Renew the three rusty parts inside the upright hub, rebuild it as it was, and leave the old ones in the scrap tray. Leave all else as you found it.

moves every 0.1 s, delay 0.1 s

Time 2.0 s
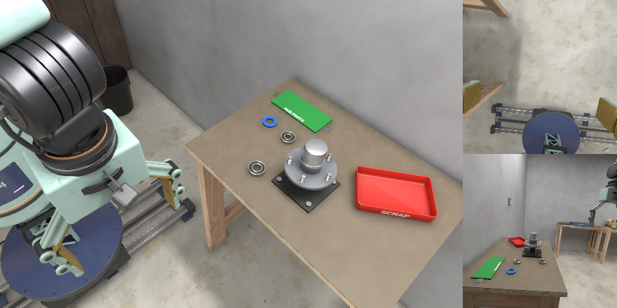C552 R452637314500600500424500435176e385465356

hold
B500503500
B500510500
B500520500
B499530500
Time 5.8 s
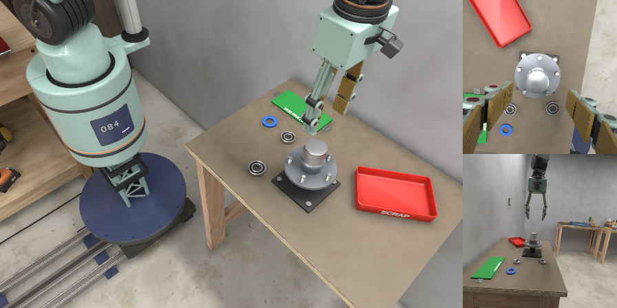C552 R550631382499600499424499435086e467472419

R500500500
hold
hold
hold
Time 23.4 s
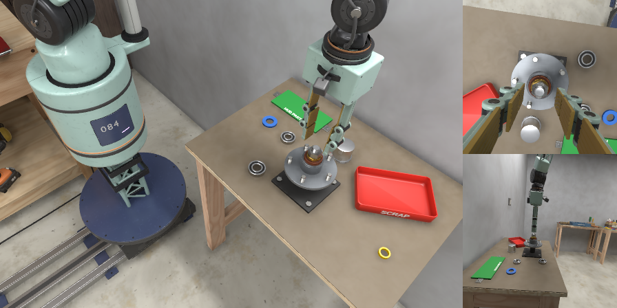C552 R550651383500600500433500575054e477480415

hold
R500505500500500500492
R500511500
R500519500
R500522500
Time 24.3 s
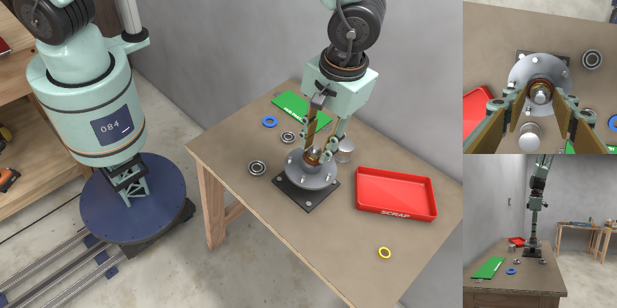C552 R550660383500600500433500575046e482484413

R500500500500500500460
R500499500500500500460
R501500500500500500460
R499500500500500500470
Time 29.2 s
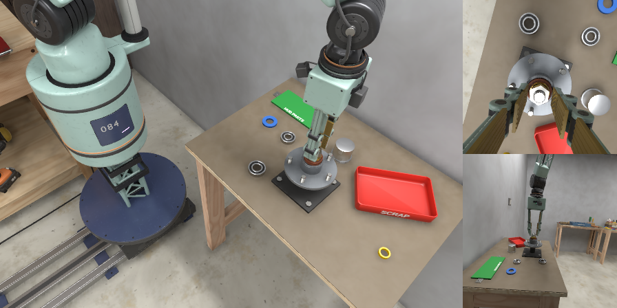C552 R550659383500600500560500580041e481483413

R500500500500528500500
R500500500500538500500
R500501500500541500500
R499500500500540500500
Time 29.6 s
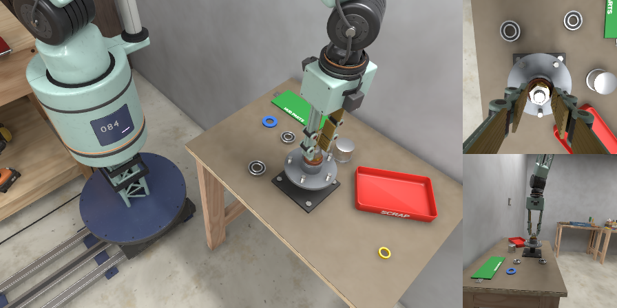C552 R550659383500600500592500540041e481483413

R500500500500540500500
R500500500500540500500
R500501500500540500500
R500501500500541500500
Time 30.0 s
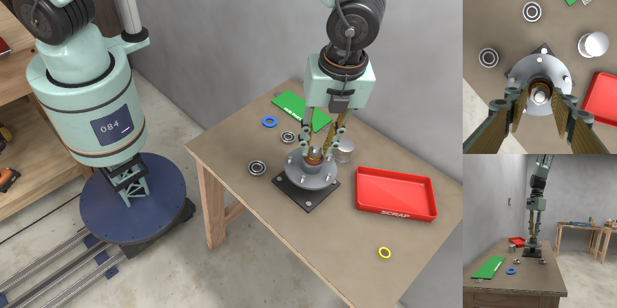C552 R550659383500600500598500479041e481484413

R500500500500540500500
R500500500500540500500
R500500500500540500500
R500500500500540500500
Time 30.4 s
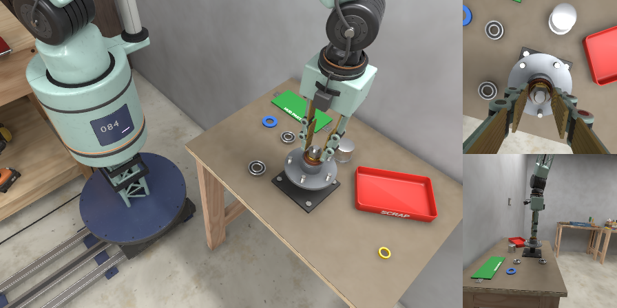C552 R550660383500600500568500426041e481484413

R500500500500540500500
R500500500500540500500
R500500500500540500500
R500500500500541500500
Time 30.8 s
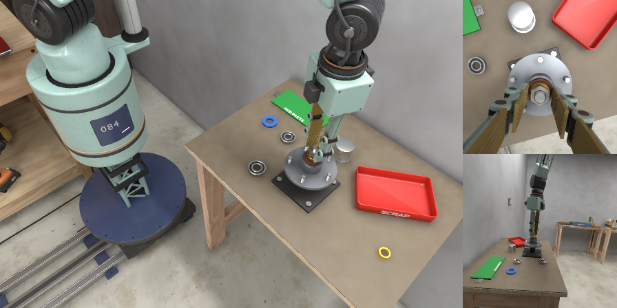C552 R550660383500600500512500401041e481484413

R500500500500540500500
R500501500500540500500
R500501500500540500500
R500500500500540500500
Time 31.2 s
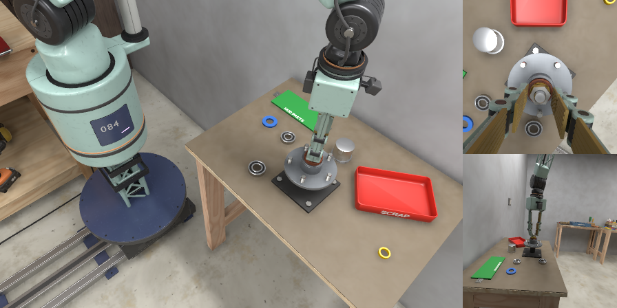C552 R550660383500600500452500412041e481484413

R500500500500540500500
R500500500500541500500
R500500500500540500500
R500500500500540500500
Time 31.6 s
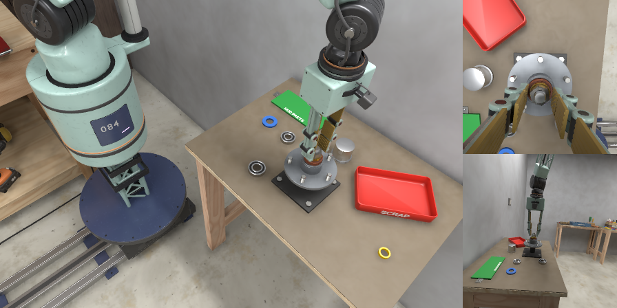C552 R550660383500600500410500456041e481484413

R500500500500540500500
R500501500500540500500
R500500500500540500500
R500500500500540500500
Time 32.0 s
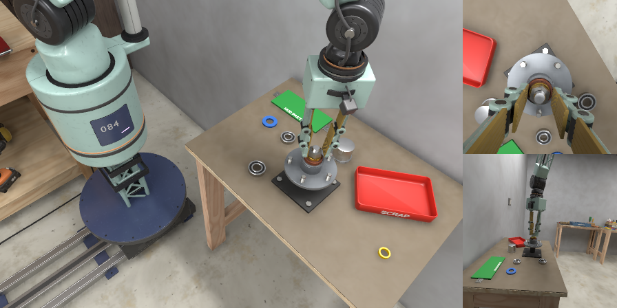C552 R550660383500600500401500516041e482484413

R500500500500540500500
R500501500500540500500
R500501500500540500500
R500500500500541500500
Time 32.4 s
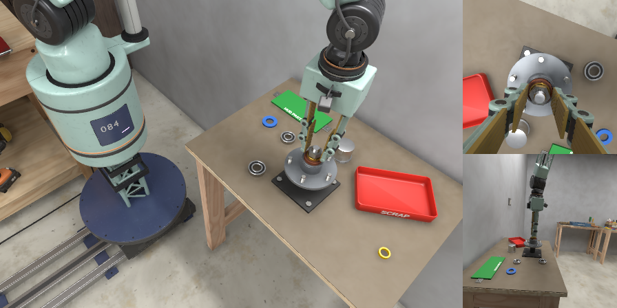C552 R550660383500600500429500570041e482484413

R500500500500540500460
R500500500500526500500
R500500500500510500500
hold
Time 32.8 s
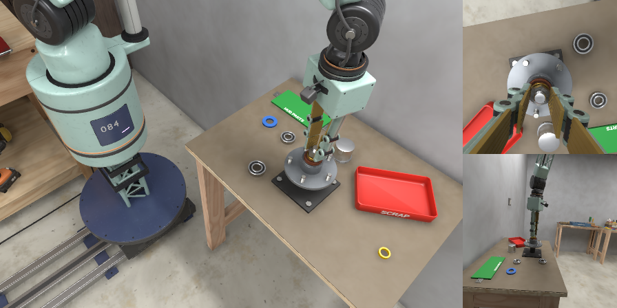C552 R550660383500600500462500593029e482484413

hold
hold
R500500500500498500500
R500500500500485500500
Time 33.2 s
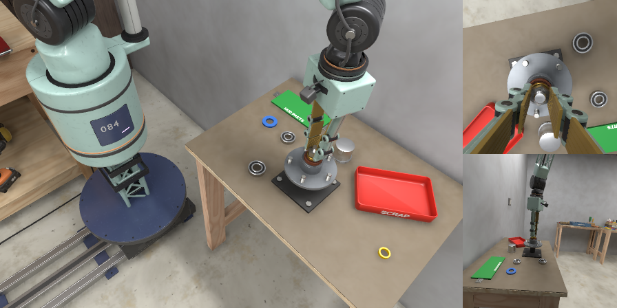C552 R550660383500600500461500592029e482484413

R500500500500470500500
R500499500500462500500
R500499500500460500500
R500499500500459500500
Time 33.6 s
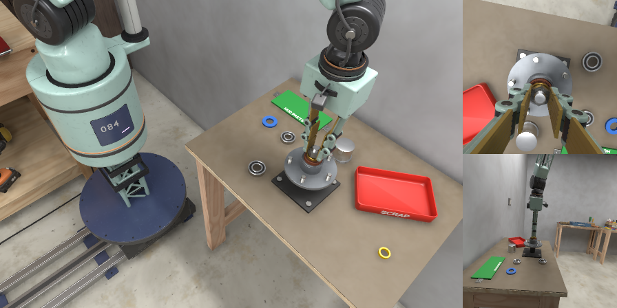C552 R550660383500600500420500560029e482484413

R500499500500460500500
R500499500500460500500
R500499500500460500500
R500499500500460500500
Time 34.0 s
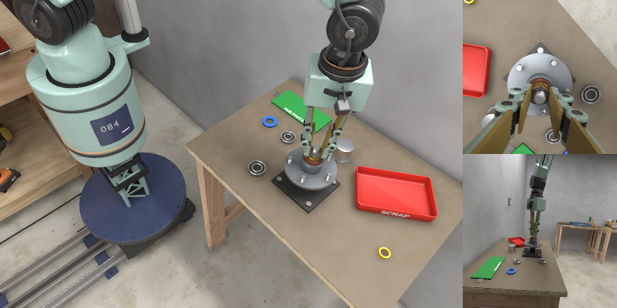C552 R550660383500600500400500502029e482484413

R500499500500459500500
R500498500500459500500
R500498500500460500500
R500498500500460500500
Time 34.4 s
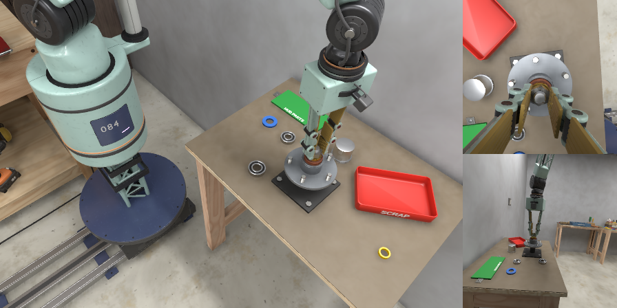C552 R550660383500600500417500444029e482484413

R500498500500460500500
R500498500500460500500
R500498500500460500500
R500498500500459500500
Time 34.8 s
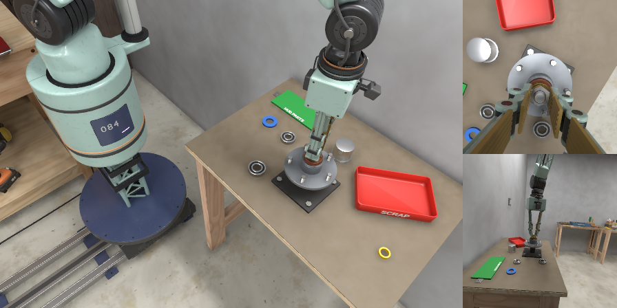C552 R550660383500600500465500406029e481484413

R500498500500459500500
R500498500500460500500
R500497500500460500500
R500497500500460500500
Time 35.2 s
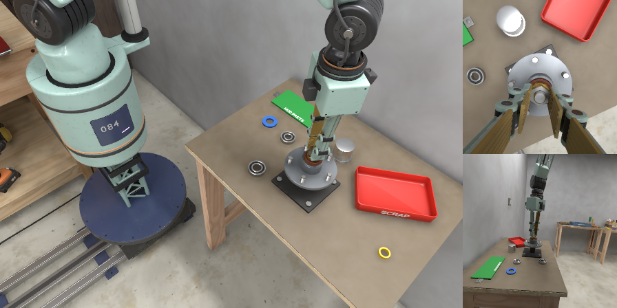C552 R550660383500600500526500404029e481484413

R500497500500460500500
R500497500500460500500
R500497500500459500500
R500497500500460500500
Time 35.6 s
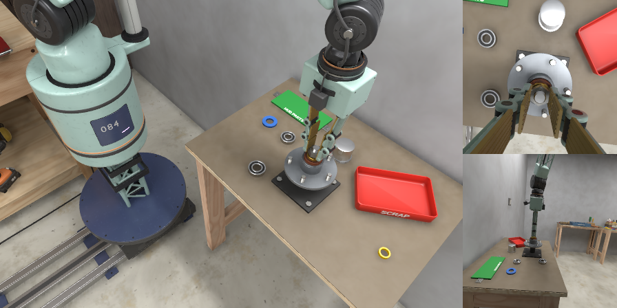C552 R550660383500600500578500437029e481484413

R500497500500460500500
R500497500500460500500
R500496500500459500500
R500496500500459500500
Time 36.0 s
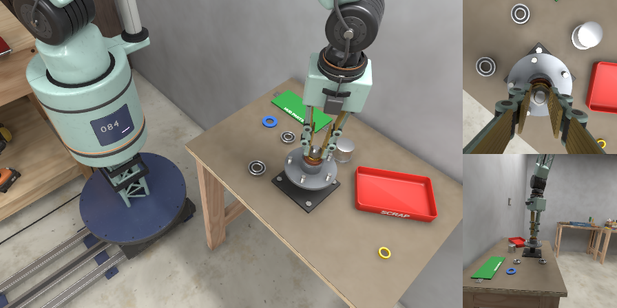C552 R550660383500600500600500494029e481484413

R500496500499460500500
R500496500500460500500
R500496500500460500500
R500496500499460500500
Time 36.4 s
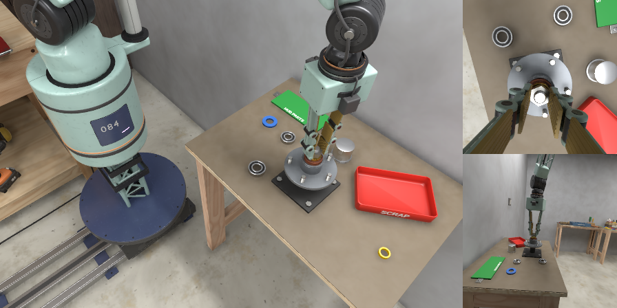C552 R550660383500600500585500553029e481484413

R500496500500462500500
R500496500500477500500
R500496500499492500500
hold
